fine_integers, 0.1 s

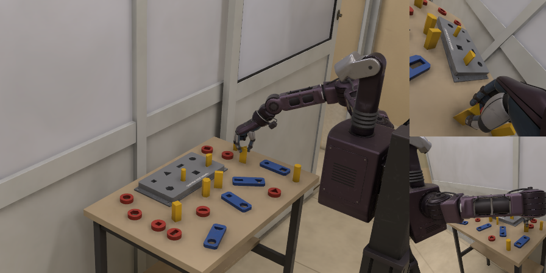R 562 -245 57, 0 0 -100, 80 59 -1, 14, tips 13 22 105, 20 50 106, 6 47 106, -8 34 56, -18 33 50. Base. Camera -451 1395 1051, 53 -72 -44, -79 -61 5
56202,-24492,5668,-14143,-28022,74,1433,1294,2187,10515,2035,5013,10593,578,4747,10613,-826,3370,5599,-1818,3300,5024,0,0,0

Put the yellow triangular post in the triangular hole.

56949,-22906,8686,-14729,-27785,-12,0,1294,3242,10315,1937,4460,10444,565,4361,10505,-826,3370,5449,-1757,3302,5007,6,3,-1
